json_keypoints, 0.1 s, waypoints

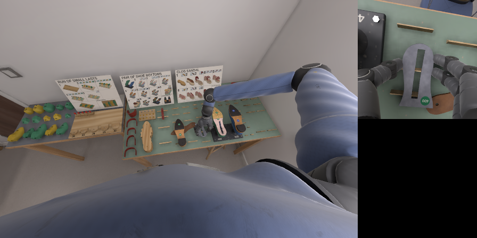R 506 -208 25, -25 -1 -97, -21 98 4, 56, tips 0 -39 176, 15 39 178, -15 40 178. Base. Camera 122 -7 943, 49 0 -87, -1 -100 0
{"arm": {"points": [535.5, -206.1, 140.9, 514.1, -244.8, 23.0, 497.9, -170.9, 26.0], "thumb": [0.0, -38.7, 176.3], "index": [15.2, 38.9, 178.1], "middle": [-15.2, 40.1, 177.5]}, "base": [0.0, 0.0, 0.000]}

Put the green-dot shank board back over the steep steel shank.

{"arm": {"points": [536.1, -205.7, 139.9, 513.3, -237.9, 22.5, 500.2, -178.6, 24.6], "thumb": [0.0, -28.9, 174.4], "index": [15.2, 30.0, 176.1], "middle": [-15.2, 32.0, 176.9]}, "base": [0.1, 0.7, 0.000]}
